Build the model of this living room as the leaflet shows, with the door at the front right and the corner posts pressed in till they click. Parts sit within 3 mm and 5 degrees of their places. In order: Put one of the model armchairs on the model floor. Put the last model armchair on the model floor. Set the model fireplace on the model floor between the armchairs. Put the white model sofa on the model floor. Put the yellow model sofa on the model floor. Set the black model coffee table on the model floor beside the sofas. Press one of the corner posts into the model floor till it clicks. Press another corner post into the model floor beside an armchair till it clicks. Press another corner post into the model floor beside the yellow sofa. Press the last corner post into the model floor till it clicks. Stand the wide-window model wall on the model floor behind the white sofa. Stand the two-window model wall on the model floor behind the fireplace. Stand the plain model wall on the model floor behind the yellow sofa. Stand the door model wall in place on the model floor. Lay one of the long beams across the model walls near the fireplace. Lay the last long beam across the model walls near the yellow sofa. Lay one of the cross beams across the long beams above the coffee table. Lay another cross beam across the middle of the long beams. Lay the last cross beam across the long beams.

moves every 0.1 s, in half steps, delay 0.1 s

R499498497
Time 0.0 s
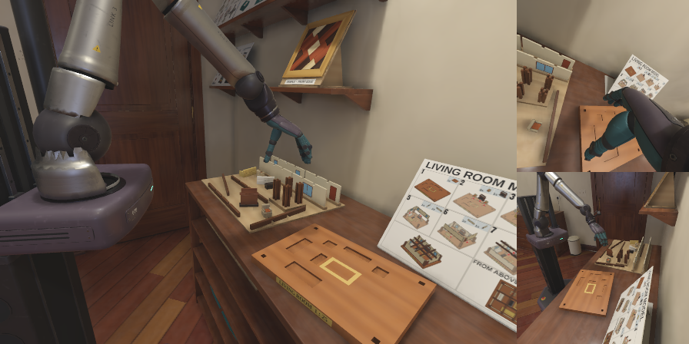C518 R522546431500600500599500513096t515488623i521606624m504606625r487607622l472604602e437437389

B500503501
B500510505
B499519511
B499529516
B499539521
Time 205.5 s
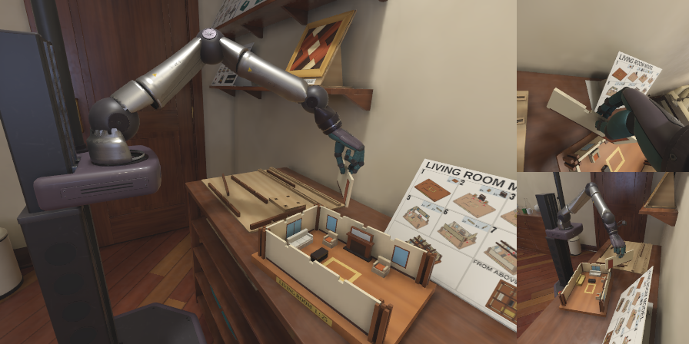C518 R569554430500600500597500477001t515539624i524555625m507555625r490543556l478542550e464468460

R492468349499544502500
R492468351500542500500
R491468350498542499500
R492468351498542499500e538524468
R492470351500542500500e543532465
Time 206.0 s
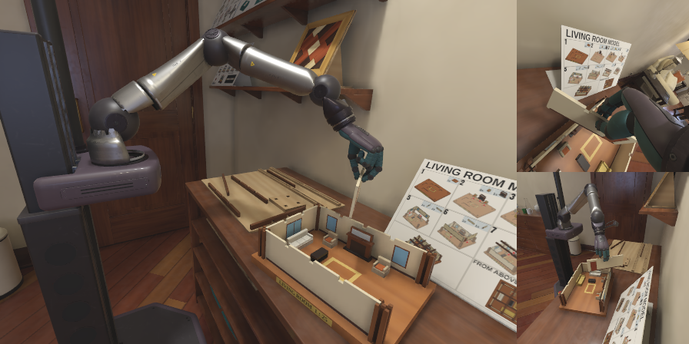C518 R568549404500600500588500453001t515539624i524555625m507555625r490543556l478542550e469469454

R495474354500540500500
R498482356500538500500
R505492361498536499500
R514508369498530499500
R523526380498524499500
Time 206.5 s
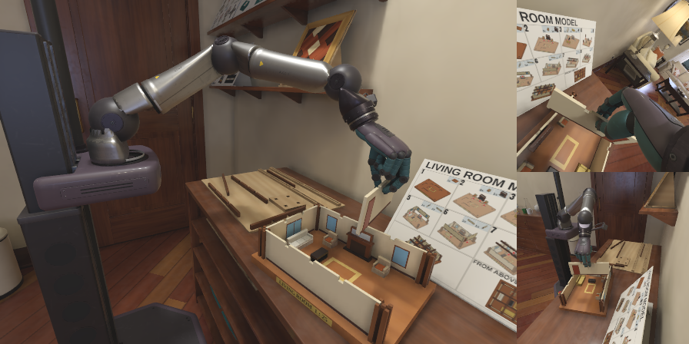C518 R568545373500600500570500429001t515539624i524555625m507555625r490543556l478542550e477475445

R532546398500516500500
R538562416
R538568436
R534568450
R522554469
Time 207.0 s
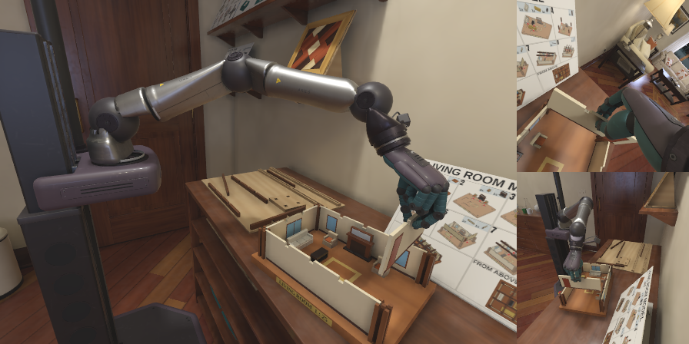C518 R576555354500600500564500423001t515539624i524555625m507555625r490543556l478542550e487487430

R511538483
R502522494e508524496
Re504514501
R497504500
hold
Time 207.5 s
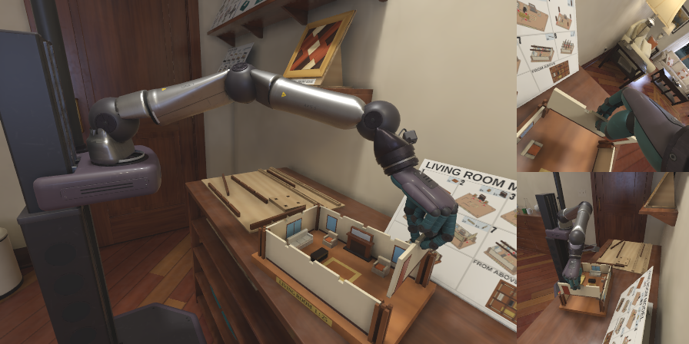C518 R578562351500600500564500423001t515539624i524555625m507555625r490543556l478542550e490494426

hold
hold
hold
R498498503
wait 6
R493498502495504496500
R492500504492506494500
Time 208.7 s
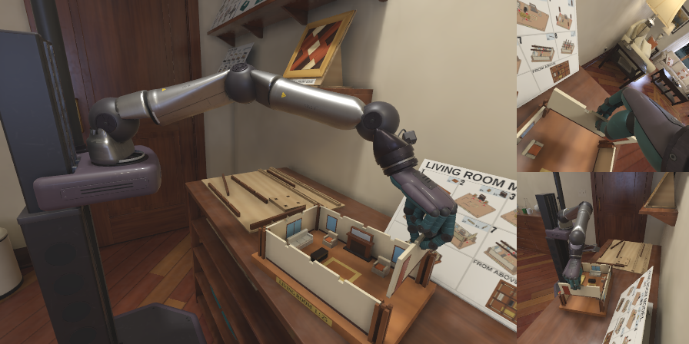C518 R578562352500600500564500423001t515539624i524555625m507555625r490543556l478542550e490494426

R492506504
R494510501
R496516499
R497518500498500499500
R497518500
